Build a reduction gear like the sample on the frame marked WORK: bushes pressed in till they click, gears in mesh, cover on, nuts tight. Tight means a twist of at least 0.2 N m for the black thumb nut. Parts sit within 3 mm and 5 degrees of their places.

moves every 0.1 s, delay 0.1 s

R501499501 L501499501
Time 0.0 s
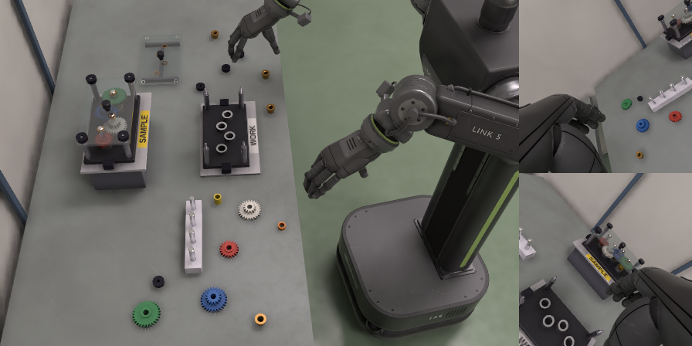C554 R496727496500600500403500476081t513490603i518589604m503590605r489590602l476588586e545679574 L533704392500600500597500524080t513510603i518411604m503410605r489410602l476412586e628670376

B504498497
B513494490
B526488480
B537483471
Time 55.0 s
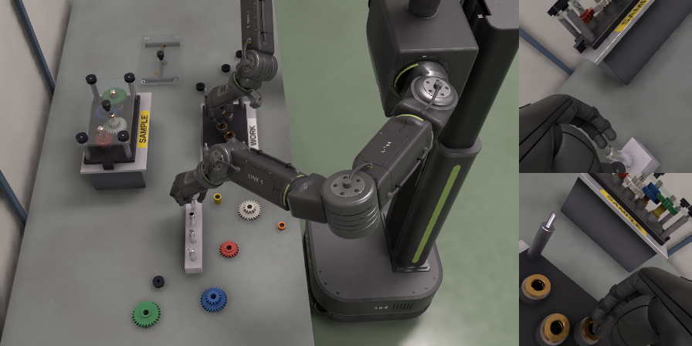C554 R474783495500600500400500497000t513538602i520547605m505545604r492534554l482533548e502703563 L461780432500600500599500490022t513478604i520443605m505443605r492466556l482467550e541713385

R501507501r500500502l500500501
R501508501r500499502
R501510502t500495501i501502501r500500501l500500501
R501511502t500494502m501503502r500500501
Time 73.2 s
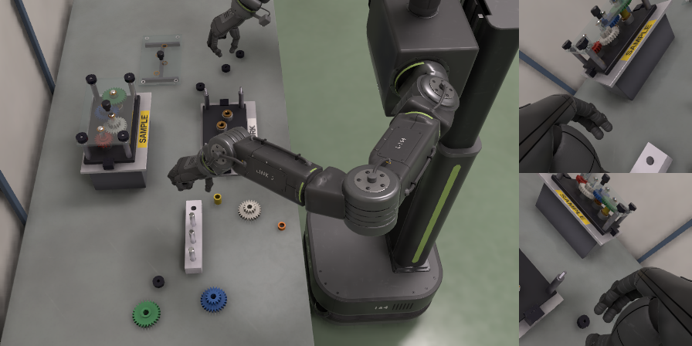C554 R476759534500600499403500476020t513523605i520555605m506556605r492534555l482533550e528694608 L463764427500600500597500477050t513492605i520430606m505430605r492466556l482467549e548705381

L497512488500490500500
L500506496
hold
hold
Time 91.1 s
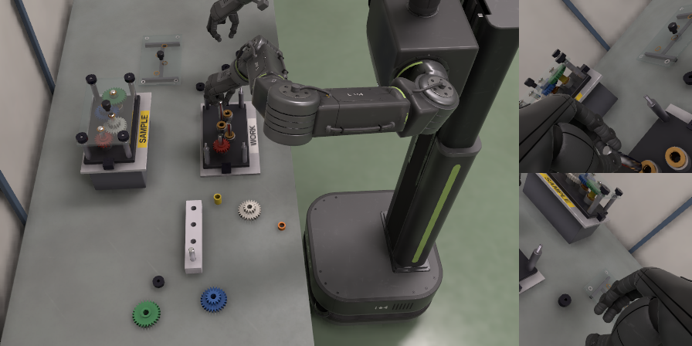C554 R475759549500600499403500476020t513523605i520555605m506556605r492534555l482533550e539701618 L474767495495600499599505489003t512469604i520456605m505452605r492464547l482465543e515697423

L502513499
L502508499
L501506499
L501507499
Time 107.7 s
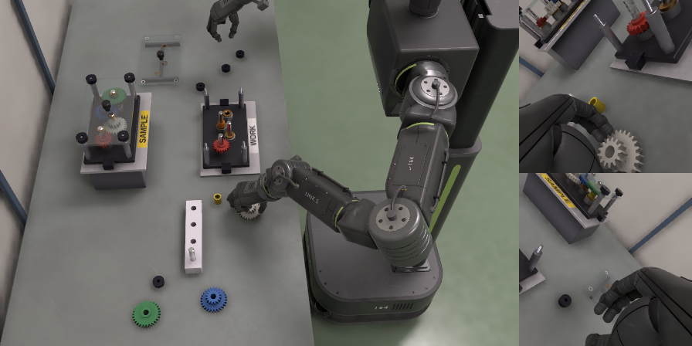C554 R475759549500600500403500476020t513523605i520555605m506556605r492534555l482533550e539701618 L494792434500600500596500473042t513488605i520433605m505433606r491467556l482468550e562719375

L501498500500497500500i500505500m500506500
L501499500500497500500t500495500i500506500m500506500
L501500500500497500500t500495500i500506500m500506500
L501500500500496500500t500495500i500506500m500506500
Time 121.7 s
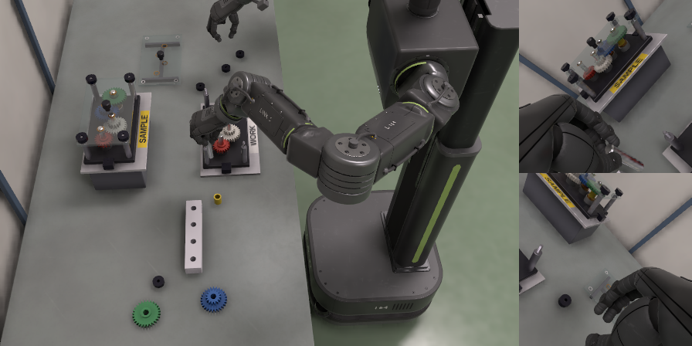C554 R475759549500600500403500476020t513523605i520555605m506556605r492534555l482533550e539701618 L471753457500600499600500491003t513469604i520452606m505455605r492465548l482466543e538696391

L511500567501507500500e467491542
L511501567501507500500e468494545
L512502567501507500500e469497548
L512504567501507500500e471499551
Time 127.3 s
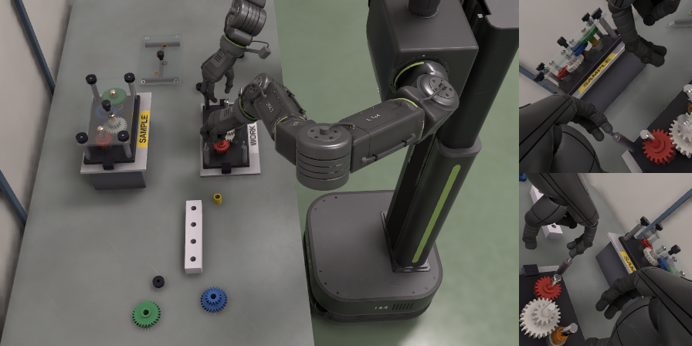C554 R474762495501600501422501438029t513519605i520560605m506560605r492534555l482533550e510694582 L477768465494600500600506496045t512490604i520432605m505432606r492466555l482467549e528698399

R500509427499485501500 L499503433499490499500
R500510428499485501500 L500504433500491499500
R500512429499486500500 L500504433500491499500l501501500e543520467
R500514430499486501500 L500505433500490499500e542521471
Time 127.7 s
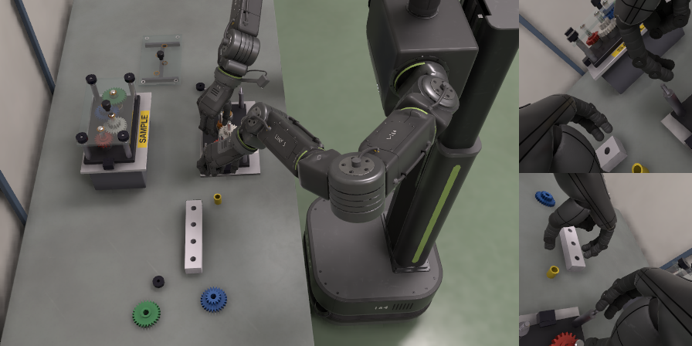C554 R474766468501600501435501424029t513519605i520560605m506560605r492534555l482533550e502699556 L477769439496600500600504508045t512490604i520432605m505432606r492466556l482467550e546703383

R500517431499486501500 L499505433500490499500
R499522437499486501500e500541445 L499505434500490499500
R500528447499486501500e502554454 L499505434500490499500e533517485
R500529465499488501500e503555469 L499505434499490499500
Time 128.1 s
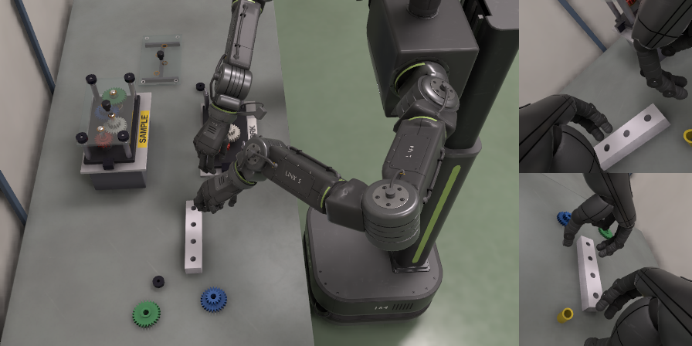C554 R474771448501600501446501416029t513519605i520560605m506560605r492534555l482533550e502706541 L477771419497600500598503517045t512490604i520432605m505432606r492466556l482467550e556708377

R500527482499490501500e504546485 L499506434499490499500
R500517494499493501500 L499506434500490499500
L500507435500490499500
R501503501 L500510437500490499500
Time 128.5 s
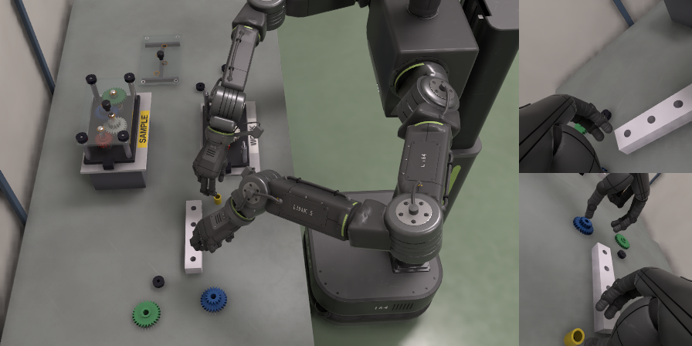C554 R474779441501600501456501410029t513519605i520560605m506560605r492534555l482533550e503721534 L476773397498600500596501528045t512490604i520432605m505432606r492466556l482467550e566712374

L500512441499491499500
L500513455500492499500
L500513471499493500500
L500510486499495500500
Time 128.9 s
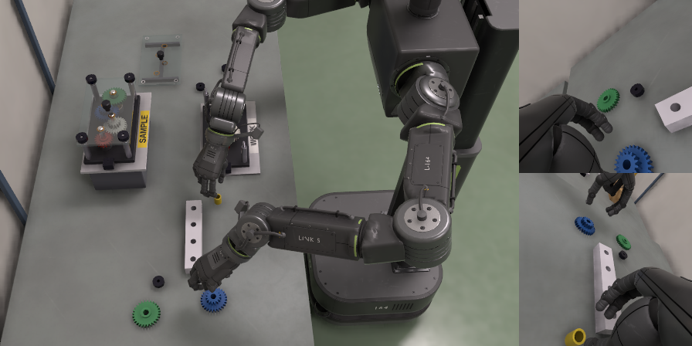C554 R474780441500600500457500410029t513519605i520560605m506560605r492534555l482533550e503723534 L476778379500600501593500538045t512490604i520432605m505432606r492466556l482467550e570714373

hold
hold
hold
R501499501 L501499501500500500500
hold
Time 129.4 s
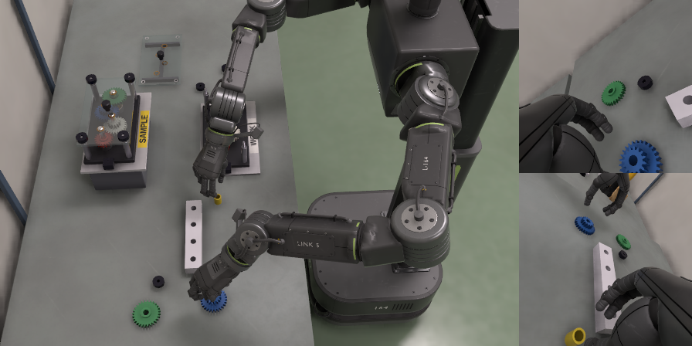C554 R474780441500600500457500410029t513519605i520560605m506560605r492534555l482533550e503723534 L476780376500600500591500541045t512490604i520432605m505432606r492466556l482467550e570715373

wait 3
L501498502
R501499503 L501498503
L501498504
hold
hold
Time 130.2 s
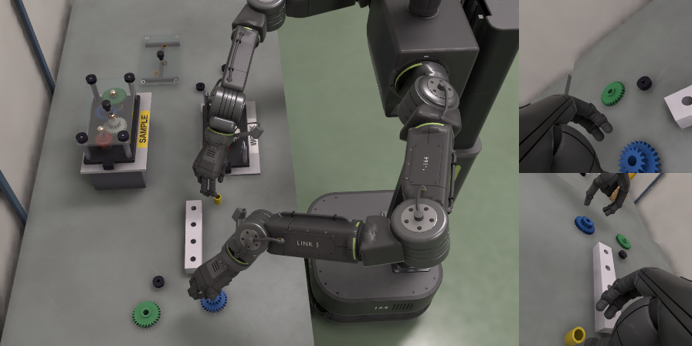C554 R474780441500600500457500410029t513519605i520560605m506560605r492534555l482533550e503723534 L476780377500600500591500541045t512490604i520432605m505432606r492466556l482467550e569715373

hold
R502509501e502512500
R502519501e503522498
R502526501e505531498
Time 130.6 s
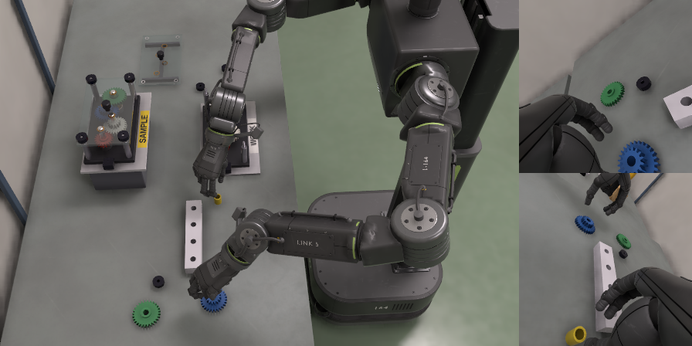C554 R474781441500600500457500410029t513519605i520560605m506560605r492534555l482533550e503723534 L476780377500600500591500541045t512490604i520432605m505432606r492466556l482467550e569715373

R501526501e506531498
R502522501499500500500e506527499
R502516501e505521498
R502510502
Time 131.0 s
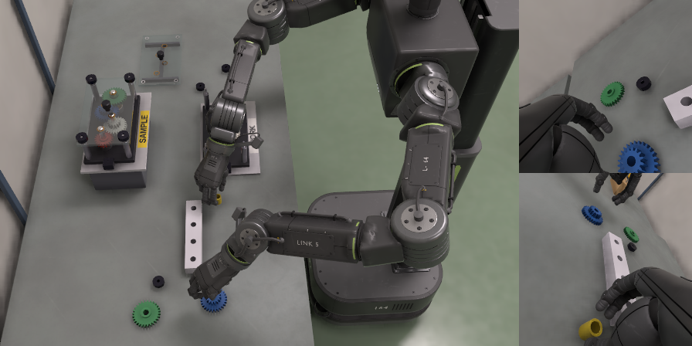C554 R474789441501600500457500410029t513519605i520560605m506560605r492534555l482533550e504733534 L476780377500600500591500541045t512490604i520432605m505432606r492466556l482467550e569715373

hold
hold
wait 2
R500499501500502500500t500506500i500495500m500495500
hold
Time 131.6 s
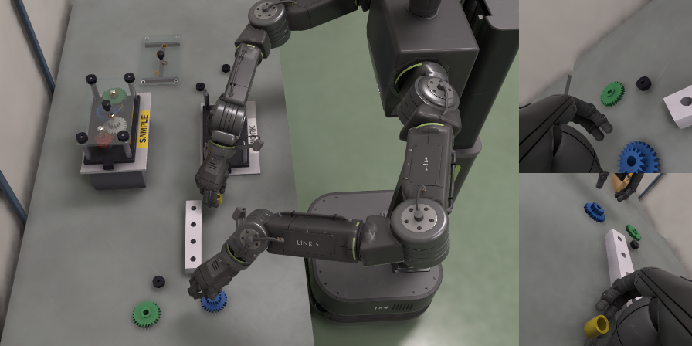C554 R474791441501600500457500410029t513519605i520560605m506560605r492534555l482533550e505736534 L476780377500600500591500541045t512490604i520432605m505432606r492466556l482467550e569715373

R500499501500503500500t500506500m500495500
R501499501500503500500t500505500i500495500m500495500
R501499501500504501500t500505500i500495500m500495500
R501499501500504501500t500505500i500495500m500495500
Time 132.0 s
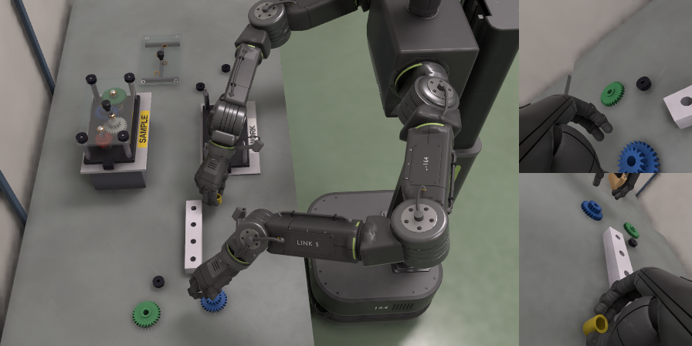C554 R474791441501600500454500411017t513525605i520555605m506555605r492534555l482533550e505736534 L476780377500600500591500541045t512490604i520432605m505432606r492466556l482467550e569715373

R501499501500504500500t500500499i500495500m500494500
R501499501500504500500t500504498i499498499m500498499
R501495501500507500500t501510497i499497499m499497498r500500498l501500499
R501489501500511500500t502516495i499497498m499497497l501500498
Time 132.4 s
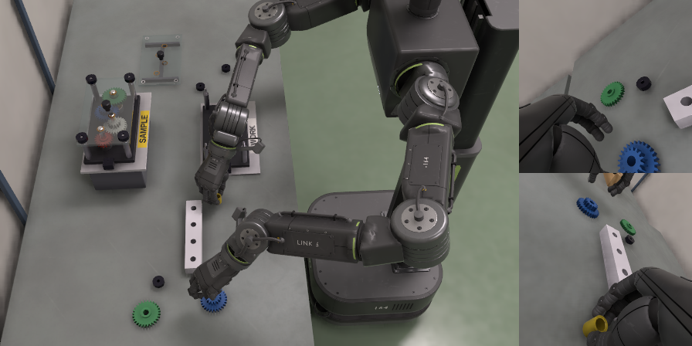C554 R474791441500600500449500414013t512526604i520551605m506551606r492534555l482533550e505735534 L476780377500600500591500541045t512490604i520432605m505432606r492466556l482467550e569715373

R501477503500514500500t502514496i499496498m499495497r500500497
R502465508500516500500t501512497i499494498l501500498
R503456520500516500500t501510497i499493498r500500498l501500498
R503452534500516500500r500500498e490473530
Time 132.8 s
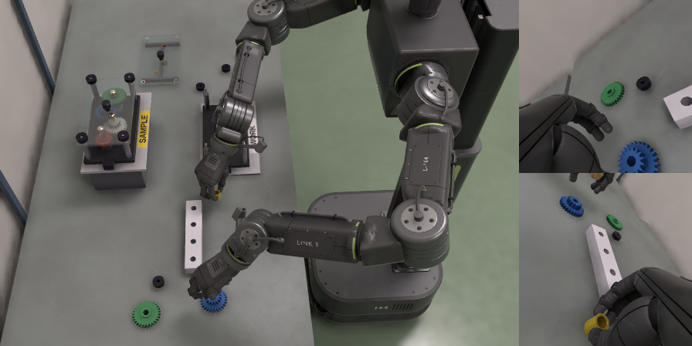C554 R474784443500600500437500423011t513529604i520552605m505552605r492534553l483533548e504731536 L476780377500600500591500541045t512490604i520432605m505432606r492466556l482467550e569715373

R504456547500516500500
R504463557500516500500t501511496r500500498l500500498
R505470563500516500500e496480551
R505475566501516500500e499472554
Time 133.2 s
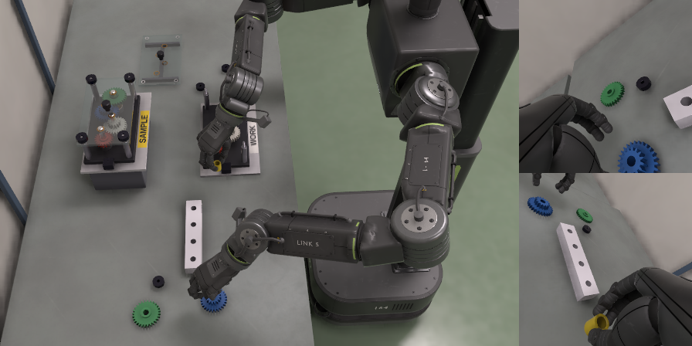C554 R475771455500600499425499434011t513528604i520552605m505551605r492533551l483533546e501725547 L476780377500600500591500541045t512490604i520432605m505432606r492466556l482467550e569715373

R506480567501516499500r500501498l500501499e503466553 Le499498501
R506483568501516499500e508462554
R506485569501516499500e512462551
R506488569501516499500e516467550
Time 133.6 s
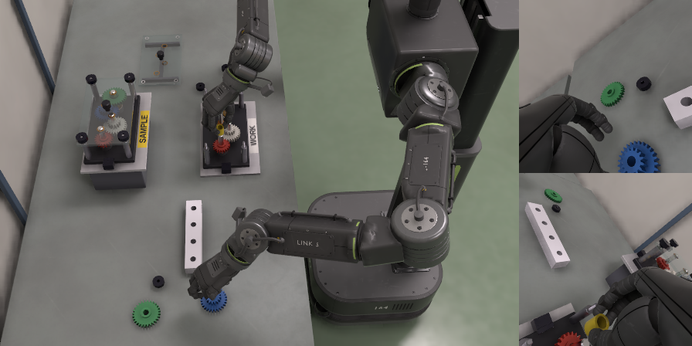C554 R476763479499600499413499451011t513529604i520552605m505551605r492534549l482534544e502712570 L476780377500600500591500541045t512490604i520432605m505432606r492466556l482467550e569715373

R505492567501516498500r499501499l500501499e519470547
R505498562501516498500e520477544
R504505548501514499500e515484528
R503511531501511499500e509489515
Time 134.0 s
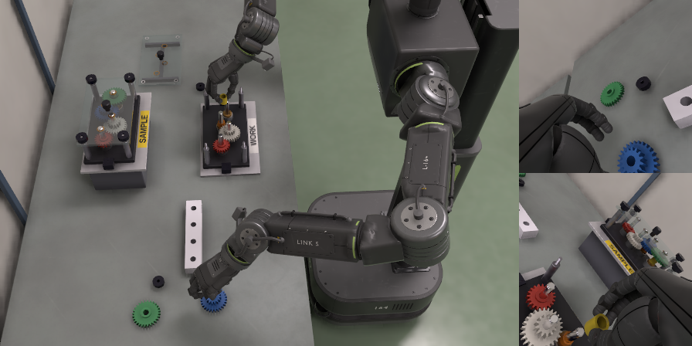C554 R477761498500600499406499465011t513529604i520552605m505551605r492535548l482534543e507705582 L476780377500600500591500541045t512490604i520432605m505432606r492466556l482467550e569715373

R502510516501507499500e503494503
Re501495501
hold
hold
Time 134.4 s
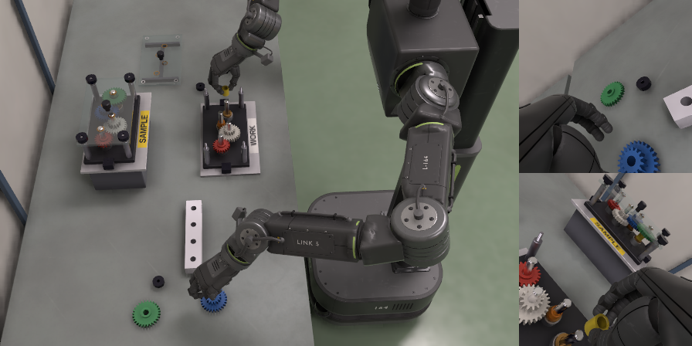C554 R477764505500600500403500475011t513529604i520552605m505551605r491535548l482535543e509702586 L476780377500600500591500541045t512490604i520432605m505432606r492466556l482467550e569715373

hold
R502508502 L501509501
R503515502499500501500 L500519500
R503517501 L500526500
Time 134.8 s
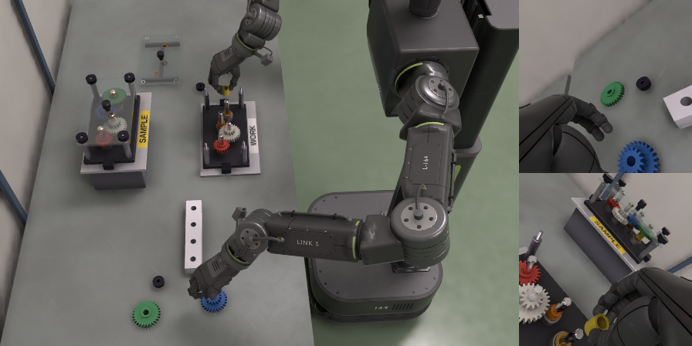C554 R478765506500600500403500475011t513529604i520552605m505551605r491535548l482535543e509703586 L476781377500600500591500541045t512490604i520432605m505432606r492466556l482467550e569715373

R502513501 L500525501
R502510501t500511497r500501499 L501521501
R501509501 L502516501
R501515501 L502509501
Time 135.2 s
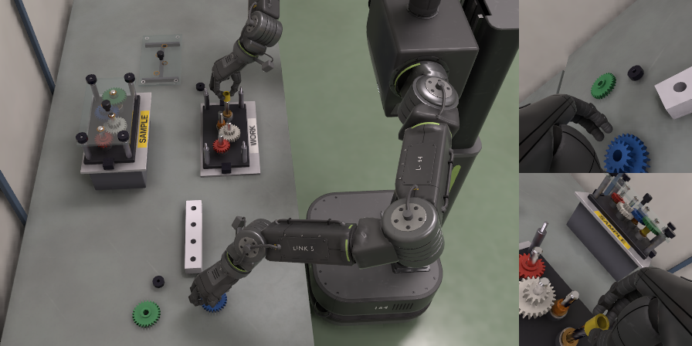C554 R478769506500600499403500475011t512529604i520552605m505551605r491535548l482535543e508705586 L476789377500600500591500541045t512490604i520432605m505432606r492466556l482467550e566716373

R501522501
R501527501
R501527501e496514494
R501521501
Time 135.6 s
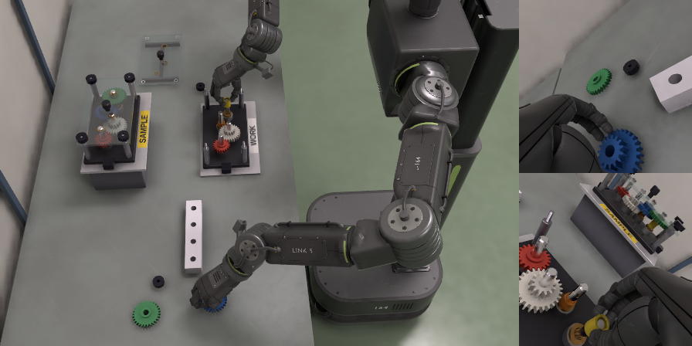C554 R478776506500600499403500475011t511528604i520552605m505551605r491536547l482535543e508709585 L476791377500600500591500541045t512490604i520432605m505432606r492466556l482467550e566717373

R502514501
hold
hold
hold
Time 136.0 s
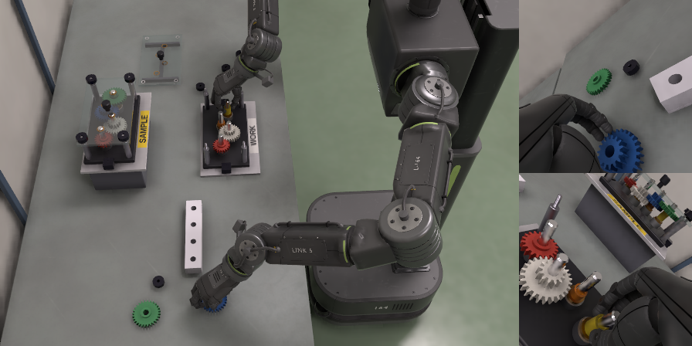C554 R478782506500600499403499475011t511528604i520552605m505551605r491536547l482535543e507712584 L476791377500600500591500541045t512490604i520432605m505432606r492466556l482467550e566717373

hold
R501499502t501506498i499497499m500497499 L501499500500501500500t501495500i500505500m500505500
R501498502t500499500i500499500m500499500 L500499500500502500500
R501497501i500501500m500501500 L500499500500503500500t500495500i500505500m500506500
R501495501t500498500i500502500m500502500 L501499501500503501500t500496500i500504500m501506500
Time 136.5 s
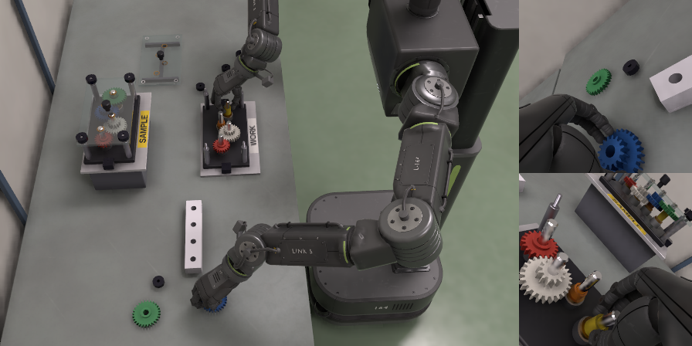C554 R478781506500600499403499475013t511527604i520553605m505552605r491536547l482535543e507712584 L476791377500600500592500539036t513486605i520436605m505437606r492466556l482467550e566717373

R501492501t500498500i500502500m500502500 L501498501500503501500t500496500i500504500m501506500
R501487501t500497500i500503500m500503500 L501498501500503500500t500496500i500504500m500506500
R500478502t500491500i500508500m500508500r500500502l500499501 L501499501500504500500t500496500i500504500m500506499
R497470505t501492500i500507500m500507500r500499503l500499504 L501499501500504500500t500501500i500504500m500501499
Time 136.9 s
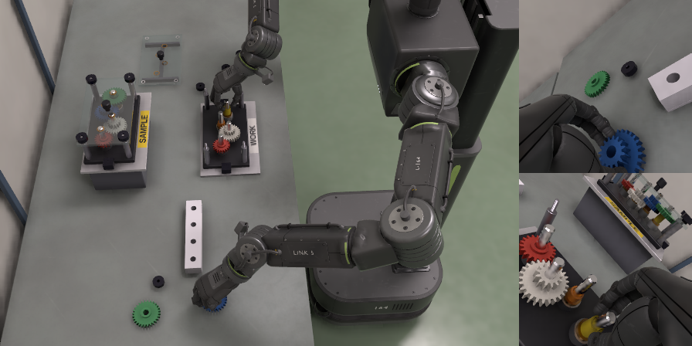C554 R478779506500600499403499475018t511525604i520555605m505555605r492536547l482535543e507711584 L476791377500600500593500536030t513483605i520440605m505442606r492466556l482467550e566717373

R488463516r500498506 L501499501500504500500t500496499i500501500m500502499
R477461528t501497500 L501498501500503500500t500491498i499502499m500504498r500500498l500500499
R467467540m501501500r500500503e520484529 L501494501500503500500t501486497i499503499m500506498l500500498
R460477548r500500502l500500501e520488527 L501488502500503500500i499505499r500500497
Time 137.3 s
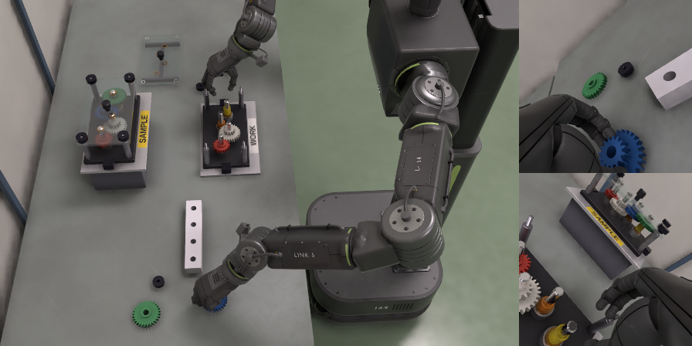C554 R473767511500600499403499475031t512517604i520562605m505561605r492534553l482534547e510706589 L476791377500600500595500532028t513482604i520441605m505443605r492466555l482467549e566717373

R457487552r500500502l500500501e519496526 L501476504499503500500l501500498
R455493554l500500501 L501465507500503500500i499506499m500506499r500500498l501499498
R455497554l500500501 L501455516500503500500r500500498
R455500555r500500501l500500501 L501450527500503500500r500500498l500500498
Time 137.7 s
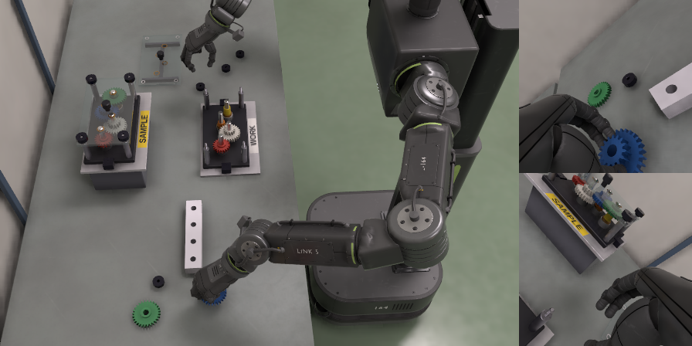C554 R458763527500600499403500475032t512517605i520562605m506562605r492534555l482534548e517703598 L476783378500600500596500529026t513481604i520441605m506444605r492466552l483467547e569716373

R455502555 L501454541500504500500
R455504554501501500500 L501461551500504500500r500500498l500500498
R455507554l501500501e498507499 L501471559500504500500
R455510552l501499501 L501478564500503500500
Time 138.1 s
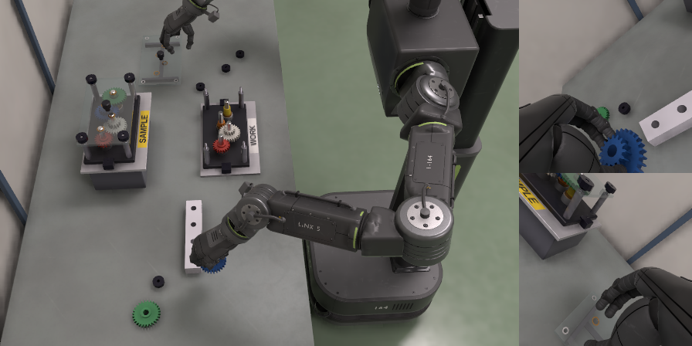C554 R441764547501600499403501475032t512517605i520562605m506562605r492534555l482534549e519707602 L476768393500600500597500525026t513481604i520441605m506444606r492466550l482467544e569713373

R459515549 L501484566500503500500r500499498l500499499
R464521542 L501488567500503500500
R476524530 L501491567500503499500
R487524517 L501493567501504499500e461485517
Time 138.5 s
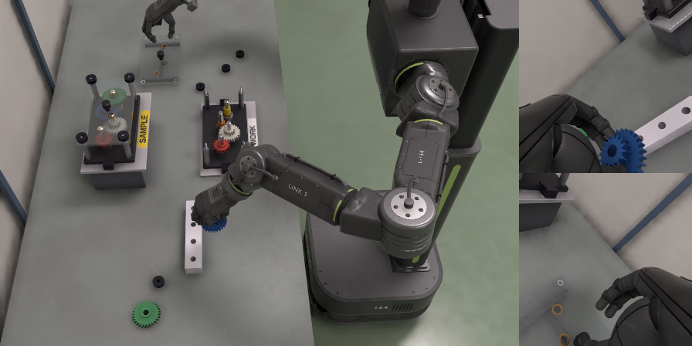C554 R428770561501600499403501475032t512517605i520562605m506562605r492534556l482533550e517712600 L475764415500600499598501522026t513481604i520441605m506444606r492466548l482466543e560710376

R495517507 L501494567501504500500e458485521
L502495567501504500500t500489498r500499499l500499499e457486524
L502496567e454487530
L502497567500503500500e454488533
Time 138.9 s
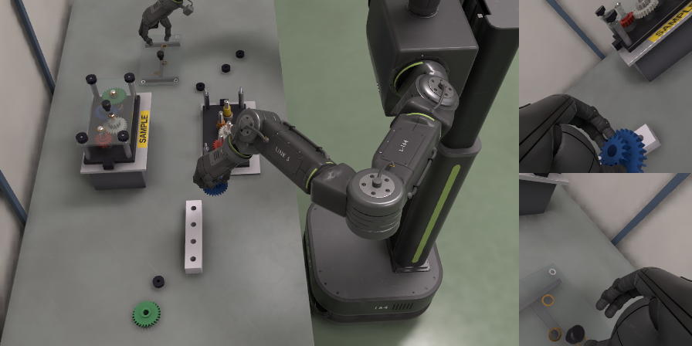C554 R426774563501600500403500475032t512517605i520562605m506562605r492534556l482533550e516714599 L475762434500600500598500518026t513481604i520441605m506444606r492465548l482465543e549706380

L501498567500503500500e454488538
L501498567500504500500e456482543
L502499567501504500500e458480549
L502499566501504500500e462475554
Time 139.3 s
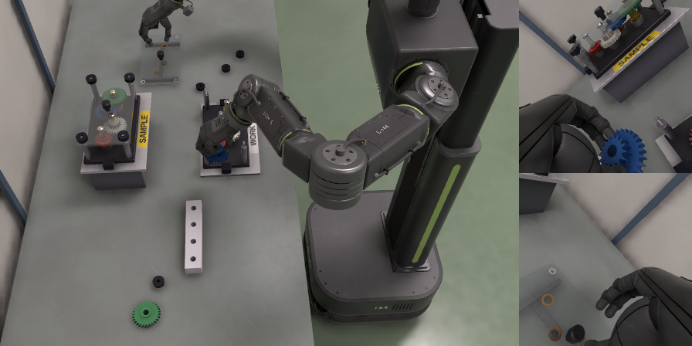C554 R426775563500600500403500476032t512517605i520562605m506562605r492534556l482533550e516714599 L474762457500600500599500514026t513481604i520441605m506444606r492465547l482465542e534702392

L502499566e465477557
L502500566500503500500e469477562
L501501564500503501500e473484561
L501503560500504501500e478492556
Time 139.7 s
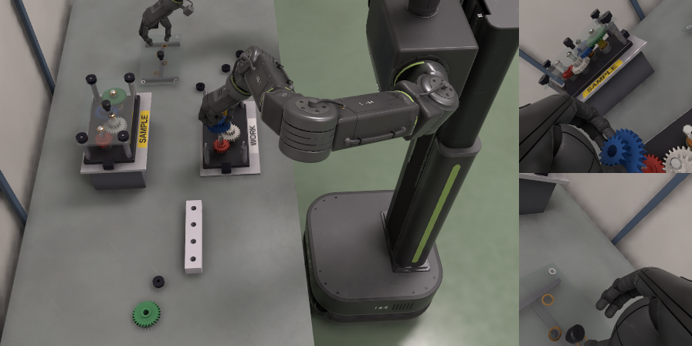C554 R426775563500600500403500476032t512517605i520562605m506562605r492534556l482533550e516714599 L474762479501600500599500511026t513481604i520441605m506444606r492465547l482465542e522693410

L501505548e483500543
L502506534501503500500e488505531
L502504518
Lt500491498i500505499m499505498r499499499
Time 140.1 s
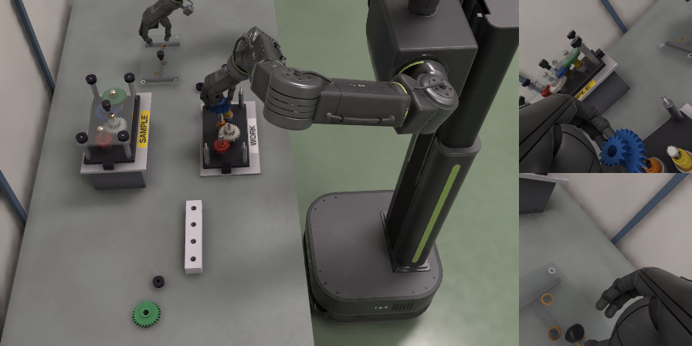C554 R426775563500600500403500476032t512517605i520562605m506562605r492534556l482533550e516714599 L474764494500600499600500507026t513481604i520441605m506444606r492465547l482465542e515692426

L501500501t500493499i500504499m499504499r499499500
hold
hold
Ll500500501
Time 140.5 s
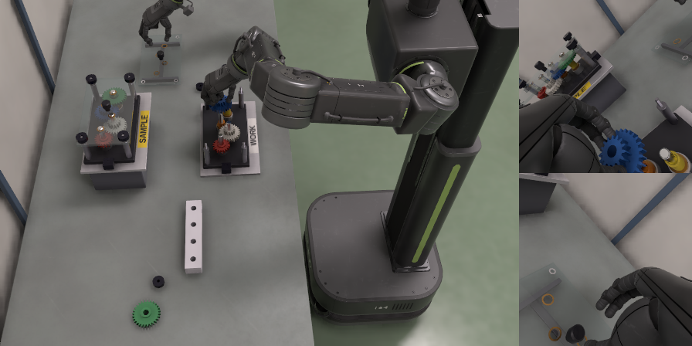C554 R426775563500600500403500476032t512517605i520562605m506562605r492534556l482533550e516714599 L474764496500600500600500507026t513482604i520442605m505444606r491464547l482465542e515692428

hold
R502499498 L501499498
R502498497 L501500497
hold
hold
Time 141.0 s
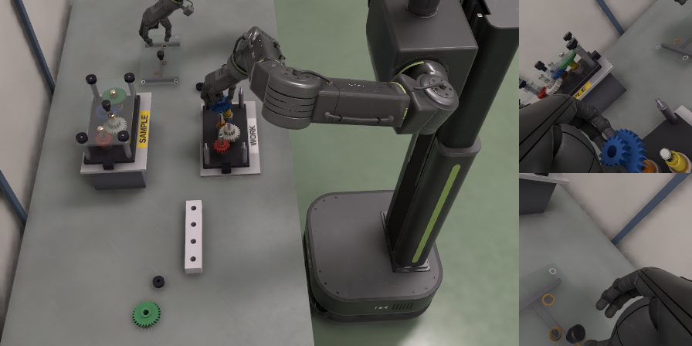C554 R426774563501600500403500476032t512517605i520562605m506562605r492534556l482533550e516714599 L474764495500600500600500507026t513482604i520442605m505444606r491464547l481465543e515692428

hold
hold
L501506498500493501500e498498509
L501513497500488501500e497496517
L501515497500489501500e497497517
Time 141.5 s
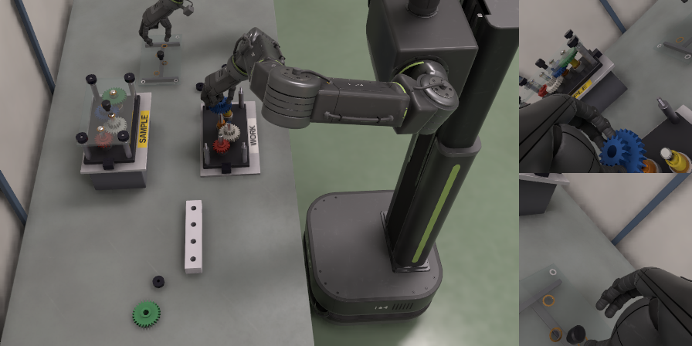C554 R426774563500600500403500476032t512517605i520562605m506562605r492534556l482533550e516714599 L474765495500600500599500510026t513482604i520442605m505444606r491464547l481465543e515692428

L501512498500493500500
R501499499 L502509499
L502509499
L502515499
